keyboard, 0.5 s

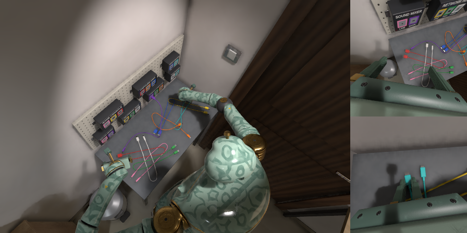R 228 1285 820, 24 87 44, 88 0 -47, 15. L -176 1043 271, -16 87 47, 95 0 32, 110. Base. Camera 2103, 10 89 45, 99 -11 0

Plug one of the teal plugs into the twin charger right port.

R> a13 r131 s20 q12 x15
